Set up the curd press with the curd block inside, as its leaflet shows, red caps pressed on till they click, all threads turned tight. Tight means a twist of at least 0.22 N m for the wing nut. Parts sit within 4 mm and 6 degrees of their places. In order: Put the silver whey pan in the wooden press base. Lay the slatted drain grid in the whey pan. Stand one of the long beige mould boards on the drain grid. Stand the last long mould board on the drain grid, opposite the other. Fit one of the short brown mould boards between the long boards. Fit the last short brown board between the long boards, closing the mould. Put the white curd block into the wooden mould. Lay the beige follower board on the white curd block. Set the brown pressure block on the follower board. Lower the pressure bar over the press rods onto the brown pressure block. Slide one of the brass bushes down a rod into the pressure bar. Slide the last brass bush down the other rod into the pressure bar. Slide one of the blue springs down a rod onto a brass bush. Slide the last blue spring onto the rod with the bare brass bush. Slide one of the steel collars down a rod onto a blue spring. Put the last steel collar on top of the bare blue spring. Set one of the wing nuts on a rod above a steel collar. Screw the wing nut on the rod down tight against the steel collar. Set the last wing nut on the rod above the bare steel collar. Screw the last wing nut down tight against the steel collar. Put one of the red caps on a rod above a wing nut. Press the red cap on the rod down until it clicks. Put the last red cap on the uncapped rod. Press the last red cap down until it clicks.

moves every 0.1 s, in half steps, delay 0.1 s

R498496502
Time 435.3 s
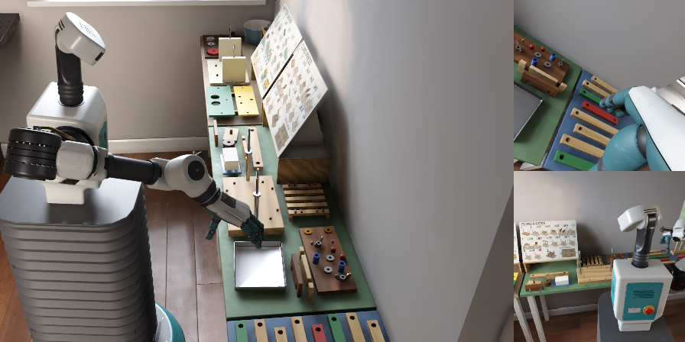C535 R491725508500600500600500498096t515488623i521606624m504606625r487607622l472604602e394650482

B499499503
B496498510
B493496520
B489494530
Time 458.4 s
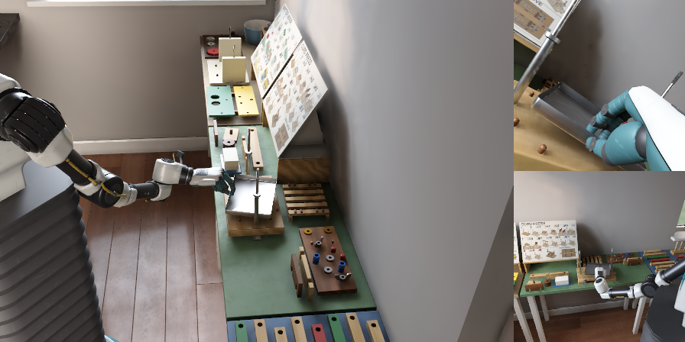C535 R484779626564577501577437492000t517539625i525555626m504553625r490543556l478541551e398730562

hold
R498496496500496498500t502520492i495485493
R498498496498492498500
R498500494498488498500
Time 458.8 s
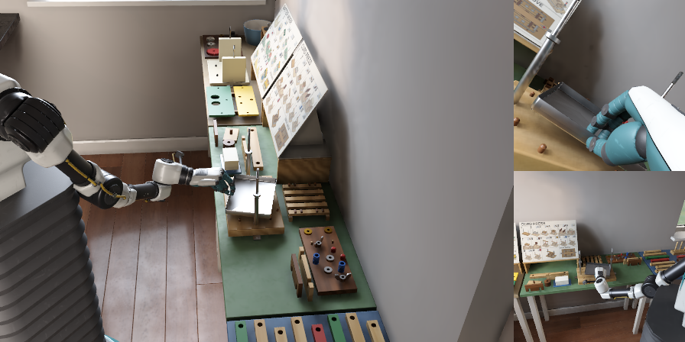C535 R484779626564577502577437494000t517540625i523555626m504554625r490543556l478541551e398730561

R498498496498488498500
R498498496498488498500t502520492i499486494
R496498496498488498500
R496500496498488498500
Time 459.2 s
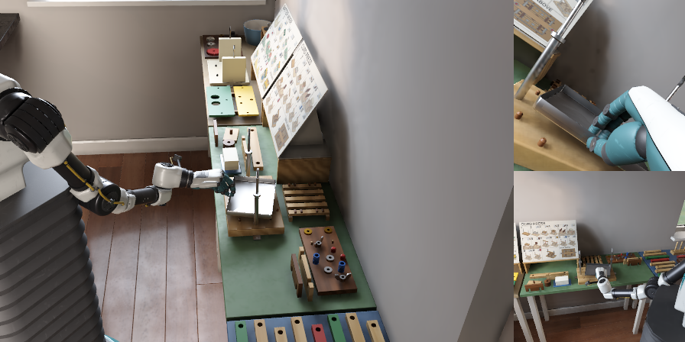C535 R484780625563577507577436502000t516540625i522556626m504553625r490543556l478541551e396733556

R496500496498488498500t500519492i498484493
R498498496498488496500
R498500496498486496500
R498500496498488498500
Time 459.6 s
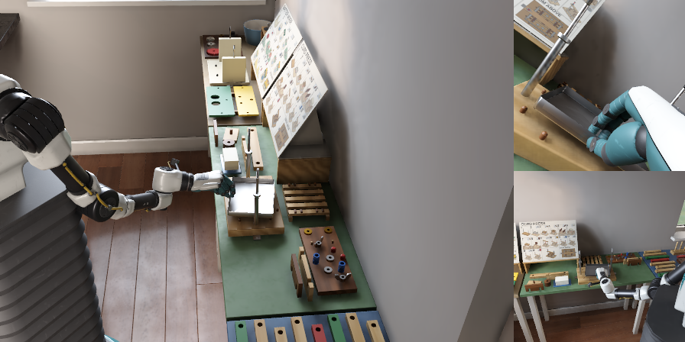C535 R484781624563577510576436509000t516540624i522556626m504553625r490543556l478541551e396734553

R498498498498490498500
Rt499519493i499485494
hold
hold
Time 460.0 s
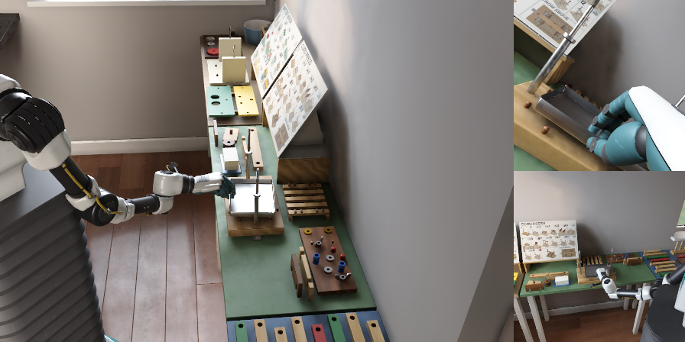C535 R484782624563577513576436514000t516539624i523555626m504553625r490543556l478541551e396735550

R498494500502496500500
R498496498502492500500t498520492
R500496498502490498500
R498496498502490498500
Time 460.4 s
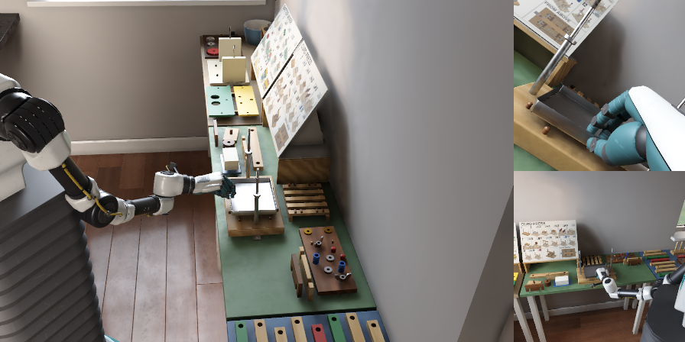C535 R484782624562577516575436516000t516539625i524555626m504553625r490543556l478541551e396736548

R498496500502490498500
R498496500502490498500
R498496500
Rt497520492i496485493m501489493
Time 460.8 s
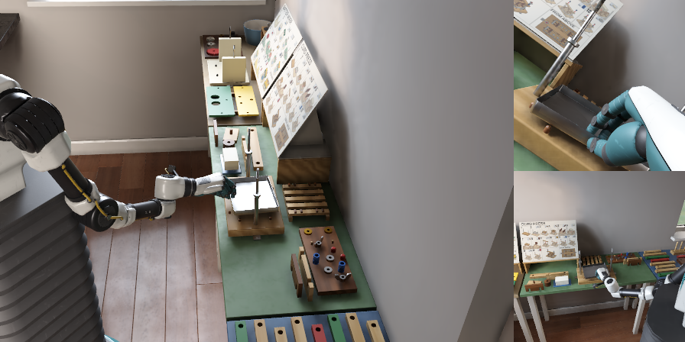C535 R485782625561576521574436520000t516539625i524555626m504553625r490543556l478541551e397737545

hold
R498494498
hold
hold
R498494500502504500500
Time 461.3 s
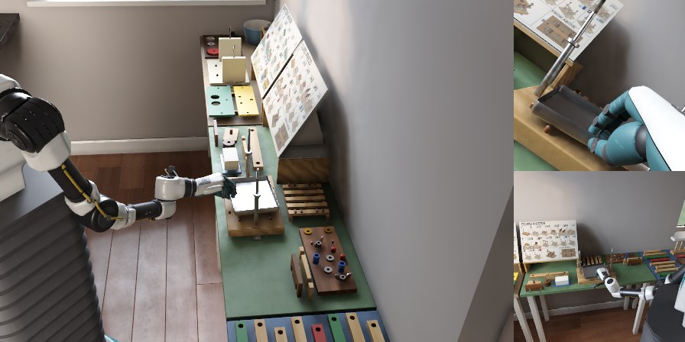C535 R484782625561576521574436520000t514539624i521555626m504554625r490543556l478541551e397737545

R498494500504508500500
R496494500504510500500
R496494500504508500500
R496494500504506500500
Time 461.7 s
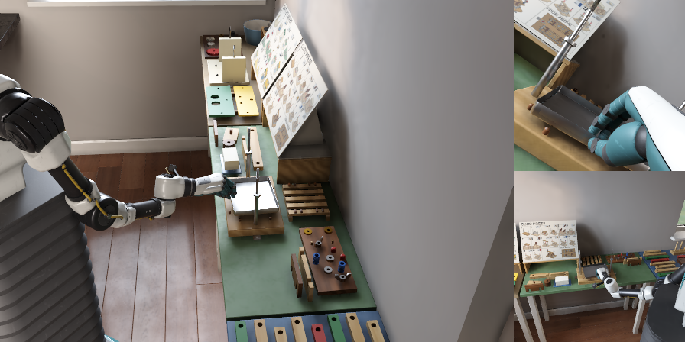C535 R485782624562576519575436515000t514539624i521555626m504554625r490543556l478541551e397736547

R496494500502506500500
Rt497519492i499486494m501489494
hold
hold
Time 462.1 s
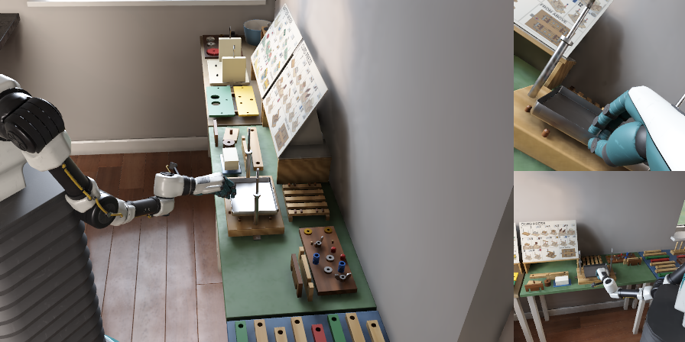C535 R484782625561577518576436512000t514540624i522555626m504554625r490543556l478541551e396736548

R498496500502500498500
R498498500
R498500500504500498500
R498502500
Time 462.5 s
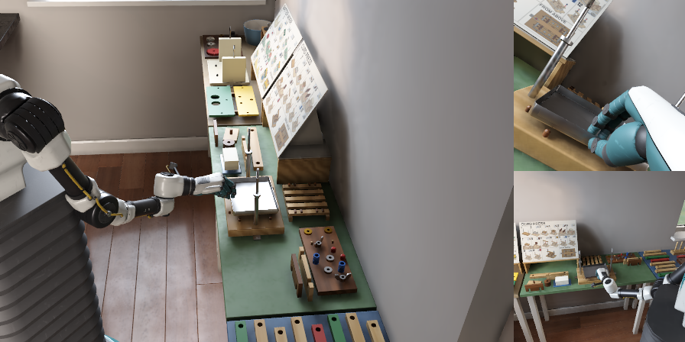C535 R484782625562576519576436512000t514540624i522555626m505554625r490543556l478541551e397736548

R498502500
R498504500
R496506500500500500500
R496504500
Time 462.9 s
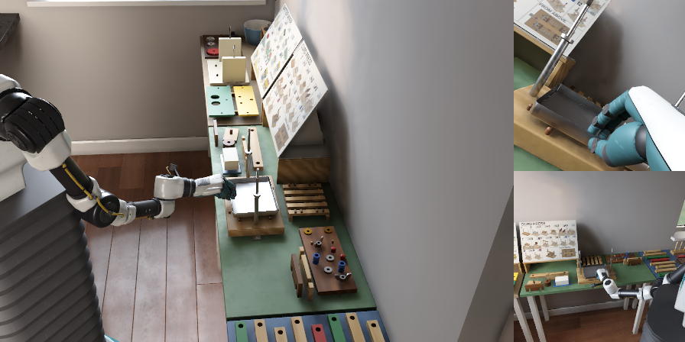C535 R485783625562576520576436511000t514540624i522555626m505554625r490543556l478541551e397736548

R496502500
hold
hold
hold
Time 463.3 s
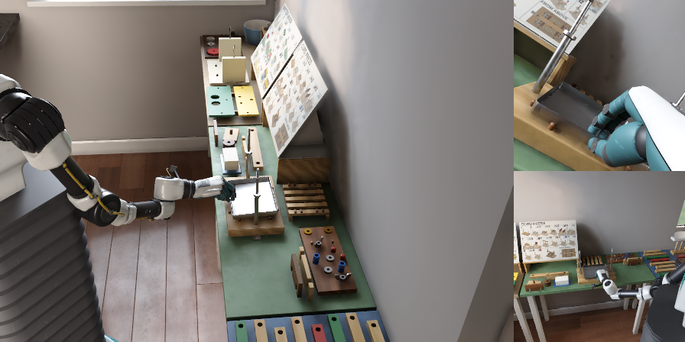C535 R484785625562576520576436511000t514540624i522555626m505554625r490543556l478541551e398735549

R498488498
R498482498
R498480500
R498482502
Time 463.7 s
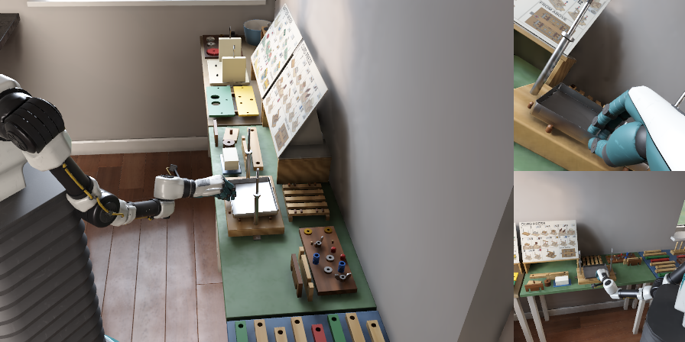C535 R484783625561576520576436511000t514540624i522555626m505554625r490543556l478541551e397736548

R498486500
hold
hold
hold
